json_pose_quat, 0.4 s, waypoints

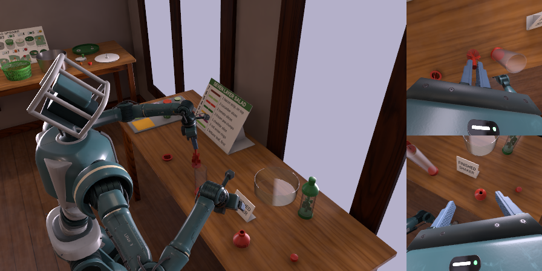R 433 -360 1057, 54 29 -79, 57 -82 9, 92. L 574 97 994, 16 -9 -98, -50 -87 0, 10. Base. Camera -122 -1078 1961, 44 70 -55, 84 -54 -2
{"right": {"position": [0.433, -0.360, 1.057], "rotation": [0.054, -0.898, -0.299, -0.318], "gripper": 0.092}, "left": {"position": [0.574, 0.097, 0.994], "rotation": [0.022, 0.962, -0.258, 0.089], "gripper": 0.010}, "base": [0.000, 0.000, 0.000]}

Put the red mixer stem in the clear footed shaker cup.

{"right": {"position": [0.461, -0.354, 1.007], "rotation": [0.040, -0.858, -0.452, -0.240]}, "left": {"position": [0.558, 0.071, 1.074], "gripper": 0.000}}
